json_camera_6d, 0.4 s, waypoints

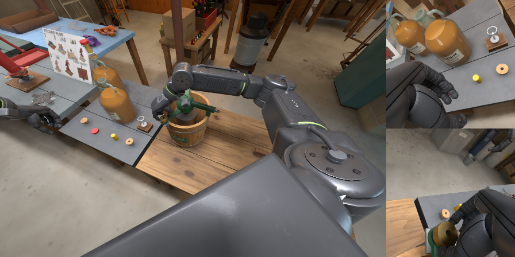R -124 -42 538, 0 56 83, -98 17 -12, 15, tips 8 19 104, 13 56 105, 6 38 58, -8 34 53, -18 33 48. L -491 0 455, 3 73 68, 1 68 -73, 23, tips 13 -21 105, 18 -56 106, 4 -57 106, -11 -57 103, -23 -59 92. Base. Camera 691, 0 -56 -83
{"right": {"position": [-0.124, -0.042, 0.538], "rotation": [0.206, 0.810, -0.550, -0.979, 0.170, -0.116], "gripper": 0.015, "thumb": [0.008, 0.019, 0.104], "index": [0.013, 0.056, 0.105], "middle": [0.006, 0.038, 0.058], "ring": [-0.008, 0.034, 0.053], "little": [-0.018, 0.033, 0.048]}, "left": {"position": [-0.491, 0.000, 0.455], "rotation": [1.000, -0.025, -0.012, 0.008, 0.680, -0.733], "gripper": 0.023, "thumb": [0.013, -0.021, 0.105], "index": [0.018, -0.056, 0.106], "middle": [0.004, -0.057, 0.106], "ring": [-0.011, -0.057, 0.103], "little": [-0.023, -0.059, 0.092]}, "base": [0.000, 0.000, 0.000]}

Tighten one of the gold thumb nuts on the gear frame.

{"right": {"position": [-0.124, -0.040, 0.538], "rotation": [0.204, 0.809, -0.552, -0.979, 0.167, -0.117], "gripper": 0.021, "thumb": [0.003, 0.015, 0.105], "index": [0.022, 0.059, 0.105], "middle": [0.006, 0.038, 0.058], "ring": [-0.008, 0.034, 0.052], "little": [-0.018, 0.033, 0.048]}, "left": {"position": [-0.491, 0.000, 0.455], "rotation": [1.000, -0.025, -0.012, 0.008, 0.680, -0.734], "gripper": 0.023, "thumb": [0.013, -0.022, 0.105], "index": [0.018, -0.056, 0.106], "middle": [0.003, -0.057, 0.106], "ring": [-0.011, -0.058, 0.103], "little": [-0.024, -0.058, 0.092]}, "base": [0.000, 0.000, 0.000]}
